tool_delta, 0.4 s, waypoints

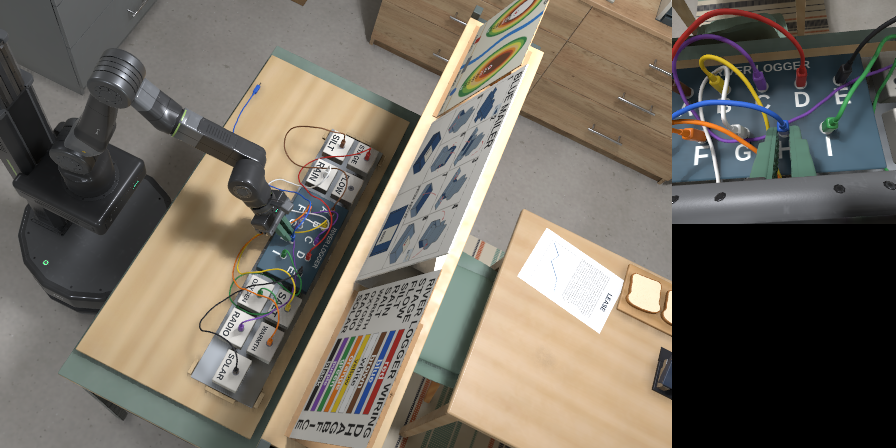R 122 1585 670, 53 81 -25, -42 0 -91, 11. Base. Camera 1667, 14 90 40, 99 -16 0

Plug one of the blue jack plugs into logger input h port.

R490500511500499500489 B500500500
